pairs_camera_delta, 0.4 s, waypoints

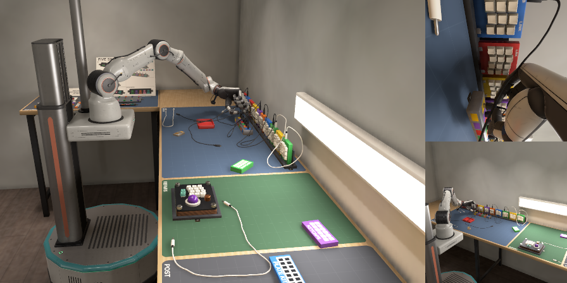R 161 -160 2165, 25 79 -56, 97 -24 8, 2, tips 21 50 154, 26 83 157, 9 64 89, -14 61 80, -31 60 72. Base. Camera 659, 1 -94 -35

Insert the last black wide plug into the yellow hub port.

position x=+2 y=-6 z=-5 rotation rx=-1.1 ry=+0.8 rz=-0.5 grip=+1 thumb thumb_x=+0 thumb_y=-1 thumb_z=+0 index index_x=+0 index_y=+3 index_z=+1 middle middle_x=+0 middle_y=+0 middle_z=+0 ring ring_x=+0 ring_y=+0 ring_z=+0 little little_x=+1 little_y=+0 little_z=+0 | base forward=+0 left=+0 turn_left=+0.0
